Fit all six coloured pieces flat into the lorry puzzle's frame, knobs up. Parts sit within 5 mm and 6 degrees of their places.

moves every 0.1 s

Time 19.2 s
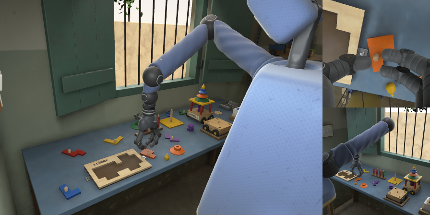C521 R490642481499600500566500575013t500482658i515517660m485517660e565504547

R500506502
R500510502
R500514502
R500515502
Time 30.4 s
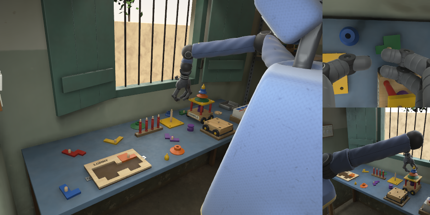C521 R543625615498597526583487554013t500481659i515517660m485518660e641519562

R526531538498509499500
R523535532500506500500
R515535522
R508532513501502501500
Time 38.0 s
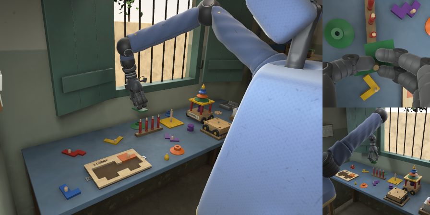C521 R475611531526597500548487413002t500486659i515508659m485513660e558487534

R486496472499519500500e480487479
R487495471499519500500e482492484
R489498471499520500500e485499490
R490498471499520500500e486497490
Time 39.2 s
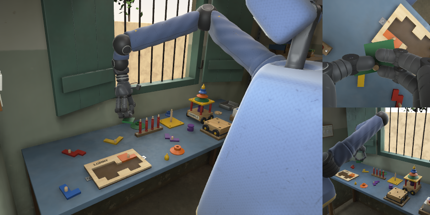C521 R465609490517597481467488407002t500486659i515508659m485513660e556493537

R498509469499520500500
R499510469499520500500
R500512470499520500500e488513500
R501514471499520500500e488513500
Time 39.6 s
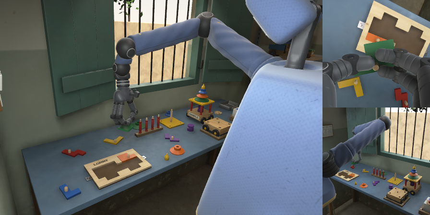C521 R465613476511597478441488420002t500486659i515508659m485513660e558501542

R502516472499520501500e486515499
R503519474499519501500e485517499
R503523476499519500500e483519499
R504529477499520500500e480529500
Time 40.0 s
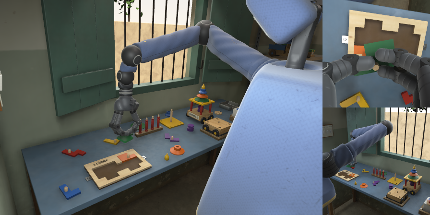C521 R466620465504597475421488439002t500486659i515508659m485513660e558510546

R503535477499519500500e479535501
R503542481499517500500e476535498
R502544486499513501500e476529495
R502541492499508501500
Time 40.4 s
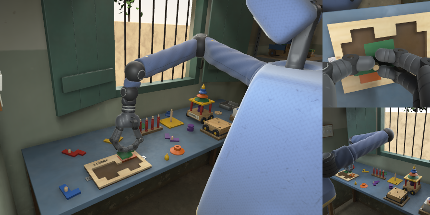C521 R468637457498597475410487458002t500486659i515508659m485513660e556527550

R501534497499504500500
R500524500
R500516501t500503499m500495497
R500508502
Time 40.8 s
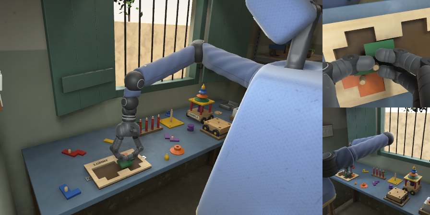C521 R468646456498597474409487460002t500486659i515508659m485513660e554535550

hold
hold
R500501502
hold
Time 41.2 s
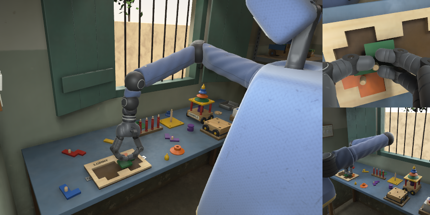C521 R468646456498597474409487460002t500486659i515508659m485512660e554535550

hold
hold
R500501502
hold
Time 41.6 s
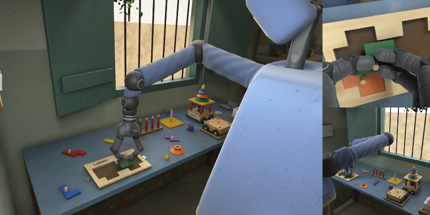C521 R468646456498597474409487460002t500486659i515508659m485512660e554535550

hold
hold
R500502501499499499500
R499503501498498496500
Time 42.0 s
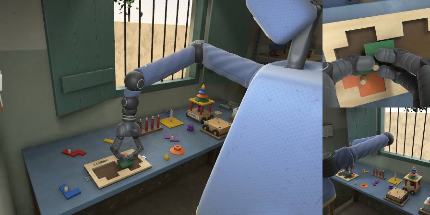C521 R468646456499596473409488460002t500486659i515508659m485512660e554535550

R499504501497498494500
R499505501
R500506501
R500506501
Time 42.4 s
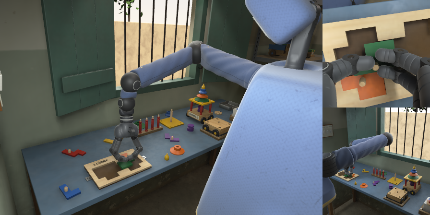C521 R468647456504596472409492459002t500486659i515508659m485512660e552536549

R500505501
hold
R500502501
hold
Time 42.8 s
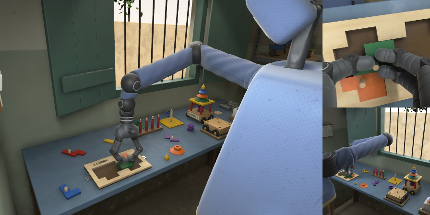C521 R468648456504596472409491459002t500486659i515508659m485512660e551537549

hold
R499504502
R499506502t500502499m500496498
R500506502t500501500m500499500e481492488
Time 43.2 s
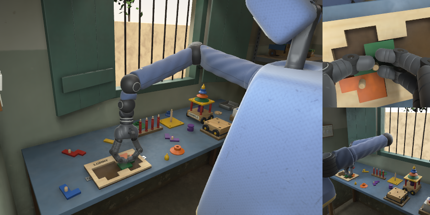C521 R468649456504596471409491459002t500486659i515508659m485513660e551537549

R500504502t500499500i500501500m500501500e481492488
Rt500498500i500503500m500502500
R500501501t500496500i500504500m500503500
R500494501t500496500i500505500m500504500
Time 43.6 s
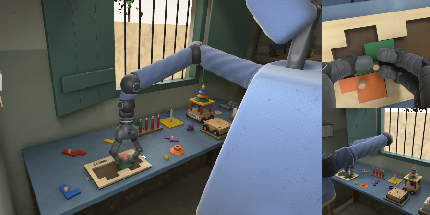C521 R468649456504596472409491459008t500483659i515511659m485515660e551536549

R500487502m500504500
R497485511502502501500i500505501m500501500
R494488519504505503500i500504501
R492494521507508508500
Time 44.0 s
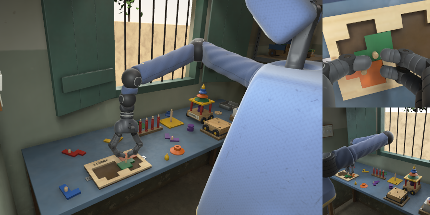C521 R466643461499597475408490462013t500481659i515516659m485517660e554533550

R493498519509509512500
R494500516509510514500t500501499e497488496
R495500515509510515500e495488495
R495501515509510516500e494490495
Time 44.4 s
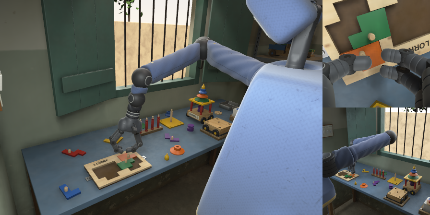C521 R463642468477597490407475473013t500481658i515516660m485517660e560531553

R494501515509510516500
R494502516508511515500
R493502517507512513500
R492502521506513506500
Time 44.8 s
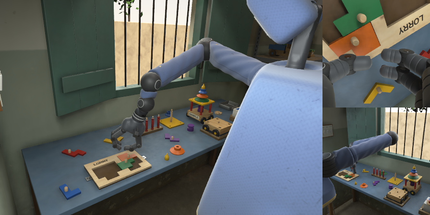C521 R460642474458591505410459485013t500481658i515516660m485517660e564532555

R489501526503515498500
R487501527501517492500e456474474
R488501527500517490500
R488500527500517489500
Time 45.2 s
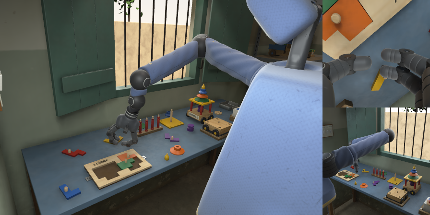C521 R455642486470594515405469506013t500481658i515516660m485517660e557527550

R490501527500517488500e454480470
R490502526501516489500e451468463
R490501526502516490500e450465459
R489501527503516491500e452468458
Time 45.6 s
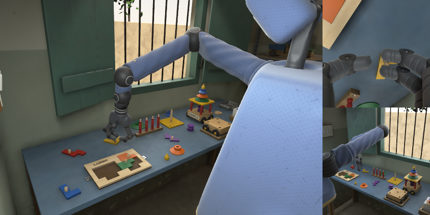C521 R451642496489597522406483528013t500481658i515516660m485517660e546519542

R489502527503515492500e455473459
R489503527503512495500e464481467
R491504526503508499500e473492477
R495509519
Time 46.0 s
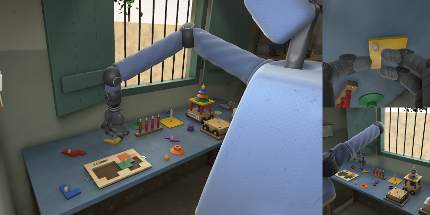C521 R446643507498596527410487542013t500481658i515517660m485517660e538514534

R499510509
R500507503
R499504501
hold
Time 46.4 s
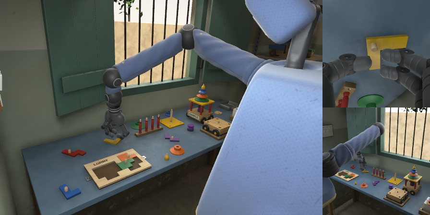C521 R446645507498596527410486542013t500481658i515516660m485517660e537516535

hold
hold
hold
R501503501
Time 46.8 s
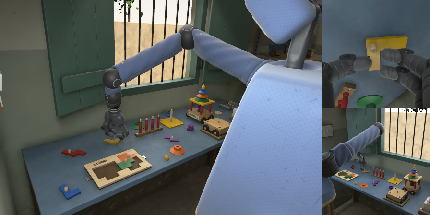C521 R446645507498596527410486542013t500481658i515516660m485517660e537516535

R501505500
R500508499
R500510499
R500512500
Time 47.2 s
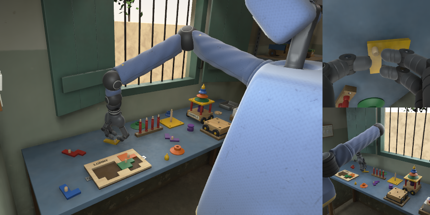C521 R446647507498596527410486542013t500481658i515516660m485517660e537518535

R500514501
R500512501500500500500
R500508501
hold
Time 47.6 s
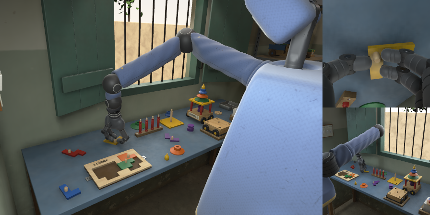C521 R446651507498596527410486542013t500481658i515516660m485517660e536520535

hold
Rt500504500i500496500m500496500
Rt500505500m500495500
Ri500496500
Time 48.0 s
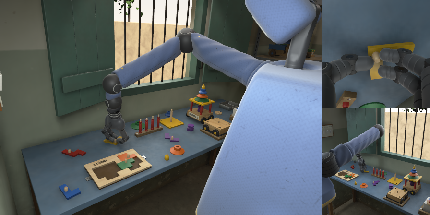C521 R447651507498596527410486542006t500485658i515514660m485513660e536520535

Rt500501500i500499500m500495500
Rt500498500i500501500m500495500
Rm500495500
Rt500501500i500499500m500501500
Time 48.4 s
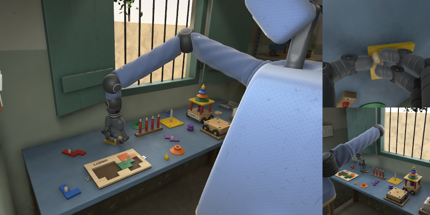C521 R446651507498596527410486542005t500484658i515514660m485508660e536520535

Rt500504499i500497499m500500499
Rt500504498i500496499
Rm500499499
Rt500503499
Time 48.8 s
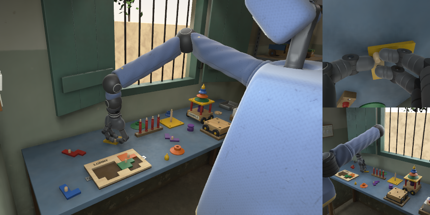C521 R446651507498596527410486542003t500486658i515514660m485509659e536520535

hold
Ri500496498m500499500
hold
R499497502t500503498i500495498
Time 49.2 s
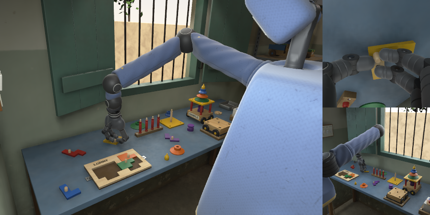C521 R446651507498596527410486542002t500486658i515514660m485508659e536520535

R500492500500499500500m500499500e485486483
R500489495500495500500e485482482
R501490488500490500500
R501493486500486500500
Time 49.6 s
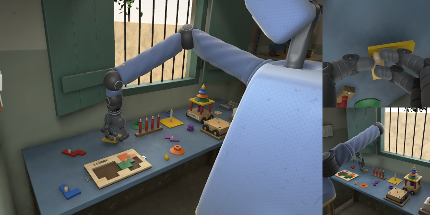C521 R446646503495596527407486533002t500486658i515514661m485507659e537516534

R501498487500483500500
R501500489500481500500
R500500489499480500500e490487487
R500500490499481500500
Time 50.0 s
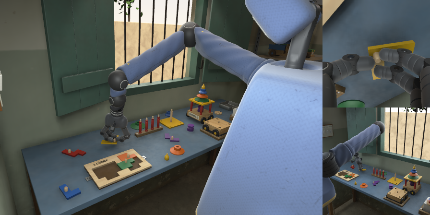C521 R447645498488596525401486506001t500486658i515514661m485507659e539513535

R501500490500481500500
R501500490500481500500
R501501490499480500500
R500501490499480500500e490490489
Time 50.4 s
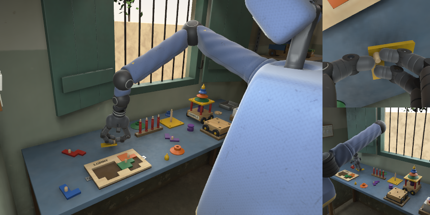C521 R447644493482596521403486479001t500486658i515514661m485507659e542511536

R501501490500481500500e489487487
R500500489500481500500
R501502490499481500500
R501501491499481500500
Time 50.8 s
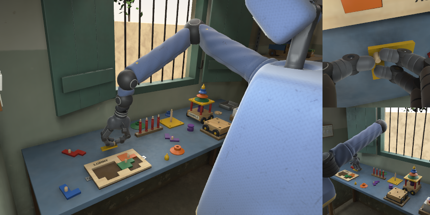C521 R447644488477596515413486453001t500486658i515514661m485507659e545510538

R501501490499481500500
R500500490500480500500e488490488
R500501490500480500500e488489488
R500501490500481500500e488490488
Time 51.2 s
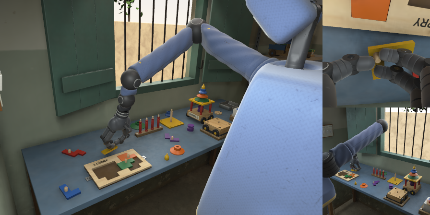C521 R448644483474596508430487430001t500486658i515514661m485507659e547509539

R501502490499481500500e488492489
R500501490499481500500
R500501490499481500500
R501501489500480500500
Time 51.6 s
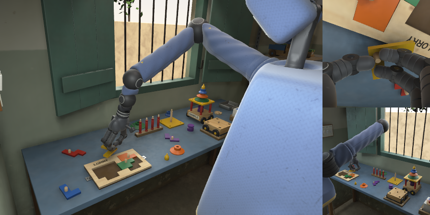C521 R448644478473596500451487414001t500486658i515514661m485507659e549508540

R501501490500480501500
R501501490500481501500e485490486
R501502490499481500500
R500501489499481500500
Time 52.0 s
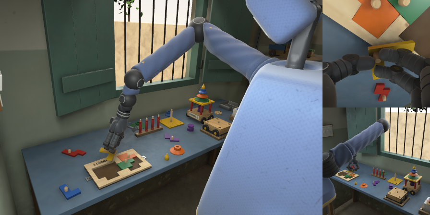C521 R448643472473596493478486404001t500486658i515514661m485507659e550507540

R500501490499481500500
R501502490500481500500
R501502490500480500500e479488482
R500501490500480500500
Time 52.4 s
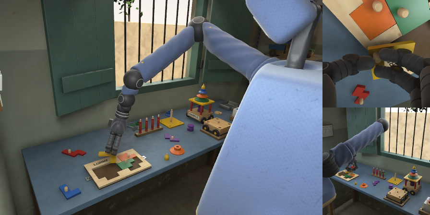C521 R449643467477596486506487401001t500486658i515514661m485507659e550507540

R500501490500481500500
R500501490499481500500
R501501490499481500500t500503499i500494497
R501501489500482500500e476487478
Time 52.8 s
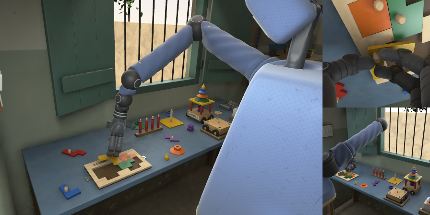C521 R450643462481596479532486406001t500486659i515514661m485507659e548506538

R501502487500483500500
R500502485500486500500
R501504484500491500500
R501506488500495500500
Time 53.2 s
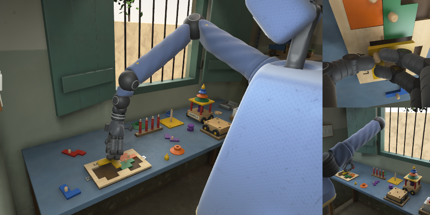C521 R450644455485596477548487413001t500486659i515514661m485507659e543504534

R501508495
R500507500
hold
hold
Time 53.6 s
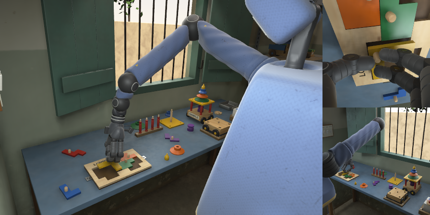C521 R450645454485596477549487414001t500486659i515514661m485507659e542505534

hold
R499502503
R499504504499501499500
R500505503
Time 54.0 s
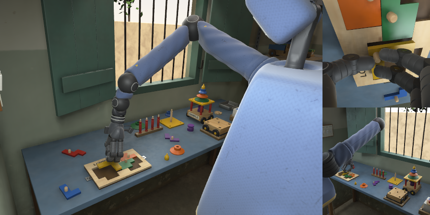C521 R450646455486596476548486414001t500486659i515514661m485507659e542506534

R500505502500501499500
R500505502
R500506502
R500506502
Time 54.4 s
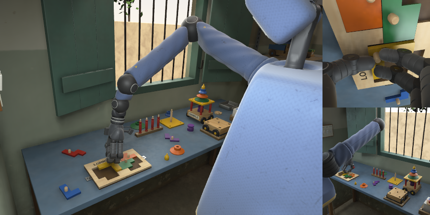C521 R450648455486596477548486413001t500486659i515514661m485507659e541507534

hold
R500501501
hold
hold
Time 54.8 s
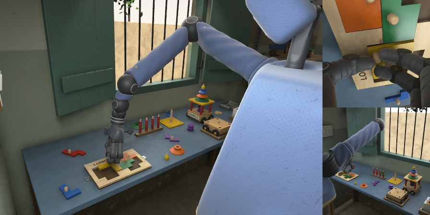C521 R450647455486596477548486413001t500486659i515513661m485507659e541507534

hold
hold
hold
R500501502
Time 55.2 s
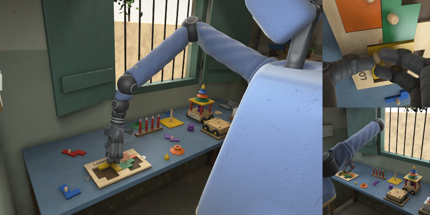C521 R450647455486596477548486413001t500486659i515513661m485507659e541507534

R500500502
R500500501
R500501501
R500503501
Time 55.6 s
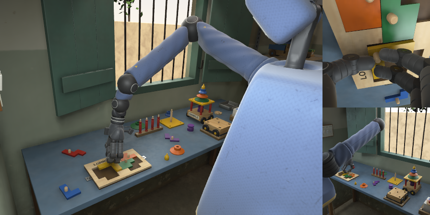C521 R450647455486596477548486413001t500486659i515513661m485507659e541507534

R500505502
R500505502
hold
hold
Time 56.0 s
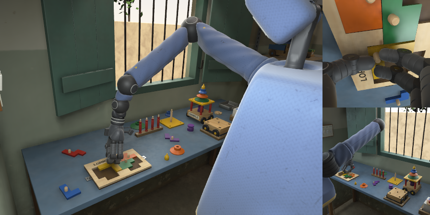C521 R450648455486596477548486413001t500486659i515513661m485507659e541507534

R501504502
R502506503500501500500t500502499i500495498
Rt500501500i500498499
R500503502t500499500i500501500m500501500
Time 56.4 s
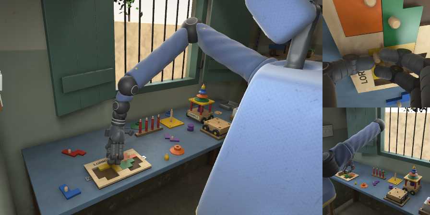C521 R451649456486596477547486413002t500486659i515513661m485507659e541508534

R500502501t500498500i500503500m500503500
R500501501t500496500i500504500m500504500
R499494500t500495500i500505500m500505500
R497487500t500497500i500502500m500507501
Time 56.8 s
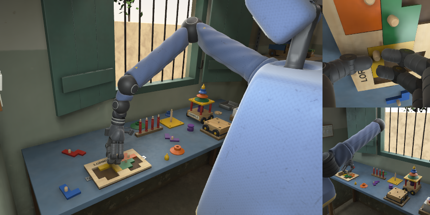C521 R450647455486596477547486413011t500481659i515518661m485512659e541508534

R489486502501501501500
R482489505502504503500m500504501
R479494506504508508500e482489481
R481498506506510513500e484490483
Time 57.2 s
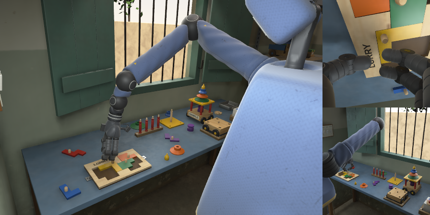C521 R443643456477596483541493409014t500481659i515518660m485516660e541505533

R485501505507511515500m500501500e484493485
R488501504507511516500e482495484
R488501504506511517500e480497483
R487501505506510517500
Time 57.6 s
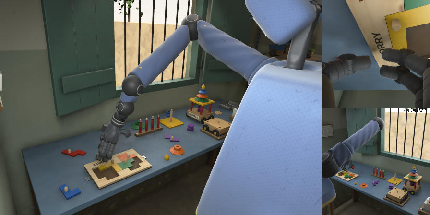C521 R437643458454589496526509404014t500481659i515518660m485517660e541505533

R487501505505510517500
R487502505505510517500
R484502506503511515500
R481503507499512512500
